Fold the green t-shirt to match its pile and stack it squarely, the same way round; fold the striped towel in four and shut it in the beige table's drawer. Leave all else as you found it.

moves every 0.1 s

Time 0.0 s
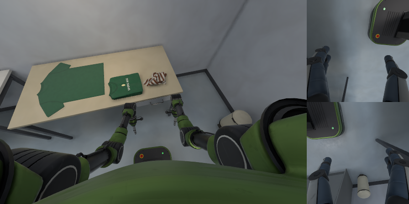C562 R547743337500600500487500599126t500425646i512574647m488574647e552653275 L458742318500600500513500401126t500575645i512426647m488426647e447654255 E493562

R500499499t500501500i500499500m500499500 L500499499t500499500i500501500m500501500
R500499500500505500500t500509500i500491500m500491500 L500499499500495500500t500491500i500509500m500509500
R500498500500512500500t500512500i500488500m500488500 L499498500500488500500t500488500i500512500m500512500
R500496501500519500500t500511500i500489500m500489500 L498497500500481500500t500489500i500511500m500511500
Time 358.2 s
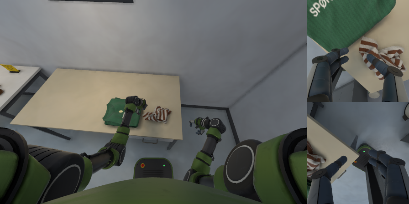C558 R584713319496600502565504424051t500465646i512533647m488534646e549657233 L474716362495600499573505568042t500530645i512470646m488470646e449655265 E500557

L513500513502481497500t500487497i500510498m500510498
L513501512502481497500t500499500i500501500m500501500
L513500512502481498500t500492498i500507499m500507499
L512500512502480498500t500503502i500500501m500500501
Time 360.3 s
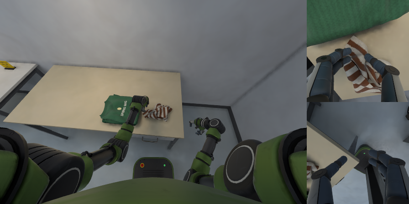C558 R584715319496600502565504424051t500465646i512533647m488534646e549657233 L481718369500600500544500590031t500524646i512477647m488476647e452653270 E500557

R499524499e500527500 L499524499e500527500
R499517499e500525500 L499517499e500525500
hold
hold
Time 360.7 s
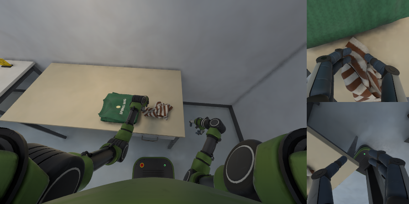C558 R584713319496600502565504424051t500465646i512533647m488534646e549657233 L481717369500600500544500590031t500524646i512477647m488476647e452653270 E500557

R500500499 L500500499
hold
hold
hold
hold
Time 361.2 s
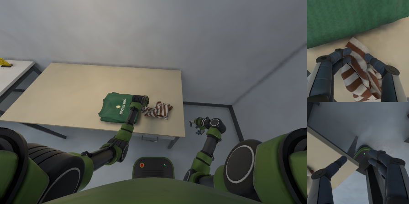C558 R584713319496600502565504424051t500465646i512533647m488534646e549657233 L481717369500600500544500590031t500524646i512477647m488476647e452654270 E500557

L499501499
L499503499
L499506499
L499507499
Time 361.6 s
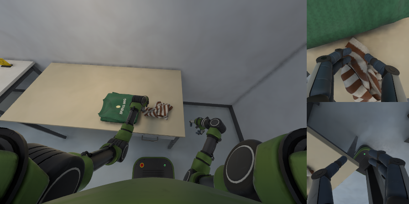C558 R584713319496600502565504424051t500465646i512533647m488534646e549657233 L481718369500600500544500590031t500524646i512477647m488476647e452654270 E500557

L498507499
L498507499500499500500
L498507499
L499507499
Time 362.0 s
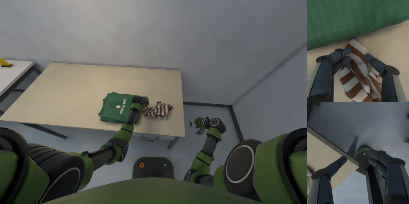C558 R584713319496600502565504424051t500465646i512533647m488534646e549657233 L481720369500600500543500590031t500524646i512477647m488476647e452653270 E500557

L499507499
L499507499
L498507499
L498507500
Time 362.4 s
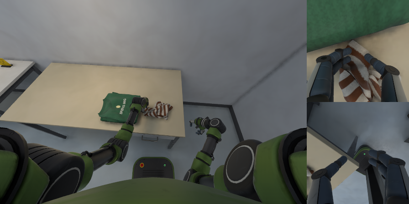C558 R584713319496600502565504424051t500465646i512533647m488534646e549657233 L480723369500600500543500590031t500524646i512477647m488476647e452653270 E500557

L498507499
L499506499
L499505499
hold
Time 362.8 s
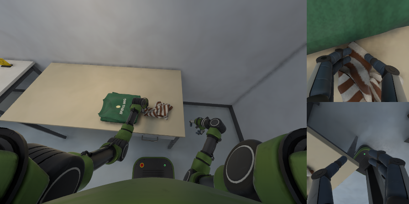C558 R584713319496600502565504424051t500465646i512533647m488534646e549657233 L480725369500600500543500590031t500524646i512477647m488476647e452653271 E500557

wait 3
L499501499t500501500
L499502499
hold
Li500499500
hold
Lm500501500
Lt500495499i500504499m500504499
Lt500490497i500508498m500508498
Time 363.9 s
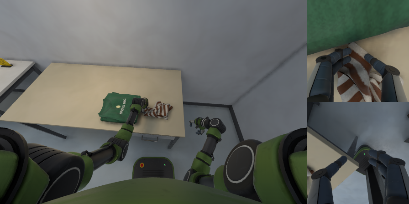C558 R584713319496600502565504424051t500465646i512533647m488534646e549657233 L480725370500600500543500590030t500524645i512477646m488477646e452653271 E500557

Lt500486495i500511497m500511497
L500502498t500487495i500511497m500511497
Lt500491497i500508498m500508498
Lt500509505i500494503m500494503
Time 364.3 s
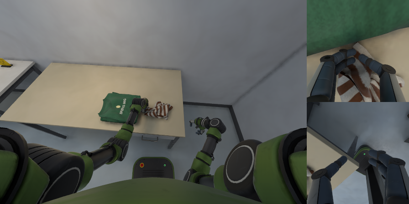C558 R584713319496600502565504424051t500465646i512533647m488534646e549657233 L480726369500600500543500590003t500509640i512489643m488489643e452653271 E500557

L500500499t500510506i500493504
L499501499t500509504m500493503
Lt500500501i500499501m500500501
Lt500495498i500503499m500504499
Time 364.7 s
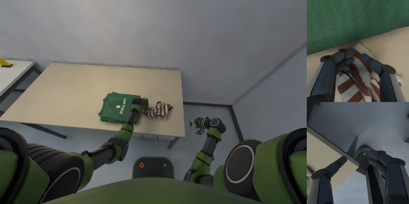C558 R584713319496600502565504424051t500465646i512533647m488534646e549657233 L480726370500600500543500590013t500515644i512485646m488485646e452653271 E500557

Lt500490496i500508498m500509498
Lt500484493i500512496m500513496
Lt500482491i500515494m500515494
L500500499t500485493i500513495m500513495
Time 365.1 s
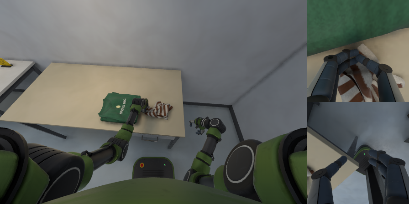C558 R584713319496600502565504424051t500465646i512533647m488534646e550657233 L480726369500600500543500590000t500502639i512495642m488495643e452653271 E500557

L500500499t500491496i500509497
L500499499t500510506i500494504m500494504
Lt500502502i500500501m500501501
Lt500493497i500507497m500507497
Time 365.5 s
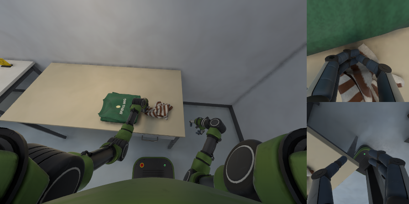C558 R584713319496600502565504424051t500465646i512533647m488534646e549657233 L480726369500600500543500590000t500505642i512495644m488495644e452653271 E500557

Lt500486493i500511495m500511495
hold
Lt500509505i500492504m500492504
L500496500498500501500t500510505i500490504m500490504
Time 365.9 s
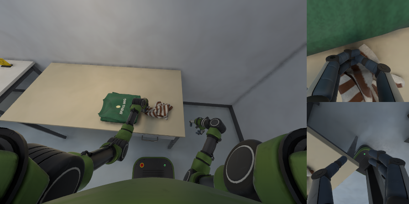C558 R584713319496600502565504424051t500465646i512533647m488534646e549657233 L480726369500600500543500590000t500503641i512496643m488496644e452653271 E500557

L500492500497500502500t500512504i500486504m500486504
L501493501t500509502i500487503m500487503
L502495503t500507501i500492501m500493501
L503497504t500505501i500498500m500498500
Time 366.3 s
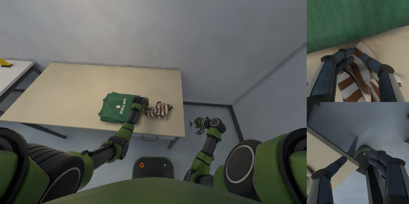C558 R584713319496600502565504424051t500465646i512533647m488534646e549657233 L480725369498600497543503590015t500515645i512483647m488483648e453653272 E500557

L503498504t500505500i500499499m500499499
L502499504t500504500i500499499m500498499
L502500503t500503500i500498500
L502500503t500504500i500496500m500496500
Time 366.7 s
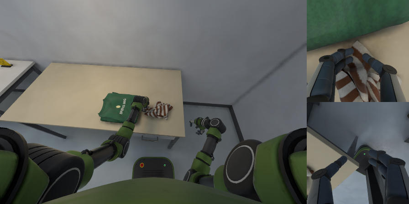C558 R584713319496600502565504424051t500465646i512533647m488534646e549657233 L481724371498600497543503590021t500520646i512482647m488482647e454652274 E500557

L502499504t500504500i500496500m500496500
L502499504t500505500i500495500m500495500
L502499503m500496500
L502501502
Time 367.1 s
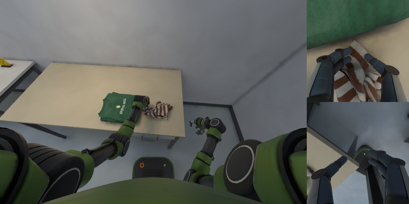C558 R584713319496600502565504424051t500465646i512533647m488534646e549657233 L482724373498600497543503590031t500525646i512477647m488477647e454651276 E500557

L501503500
L500505500
L499506499
L499505499
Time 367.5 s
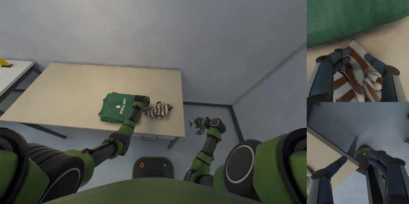C558 R584713319496600502565504424051t500465646i512533647m488534646e549657233 L483725373498600498543503590032t500524645i512476647m488476647e454651277 E500557

L499504498499500500500
hold
Lt500503501
hold
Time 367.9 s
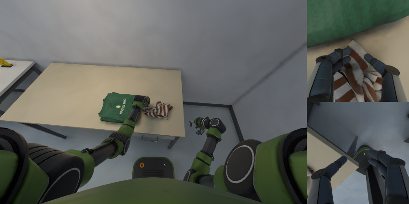C558 R584713319496600502565504424051t500465646i512533647m488534646e549657233 L483725374499600498543503590031t500524645i512476647m488476647e454651277 E500557

hold
Lt500504501
hold
L499503498t500504501
Lt500504501
hold
L499502498t500504501
hold
Lt500505502
hold
hold
L499503498
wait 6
L499502499t500503501
hold
Lt500498499i500502499m500502499
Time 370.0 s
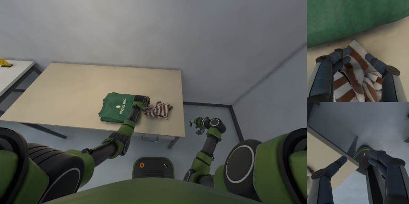C558 R584713319496600502565504424051t500465646i512533647m488534646e549657233 L482725373499600497543503590033t500526646i512476647m488476647e454651277 E500557

L499503498t500493498i500505499m500505499
Lt500497500i500503500m500503500
Lt500493498i500505499m500505499
Lt500485495i500512497m500512497
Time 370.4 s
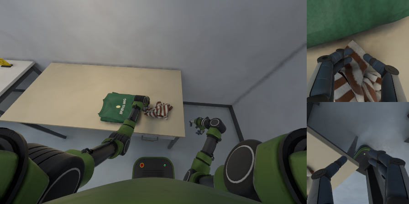C558 R584713319496600502565504424051t500465646i512533647m488534646e549657233 L482725373499600497543503590025t500521644i512480646m488479646e454651277 E500557

Lt500482493i500514495m500514495
L499501499t500486495i500512496m500512496
Lt500511505i500493503m500493503
L500501499t500514507i500491505m500491505
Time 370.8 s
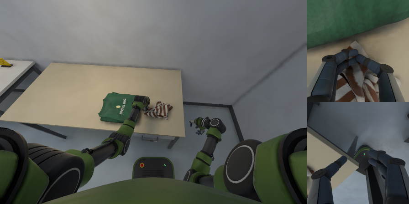C558 R584713319496600502565504424051t500465646i512533647m488534646e549657233 L482726373498600497543504590000t500507640i512491643m488491643e454651277 E500557

L500502499i500491504m500491504
L499504498t500505503i500497502m500498502
Lt500505503i500497501
L499504498t500502501i500501500m500501500
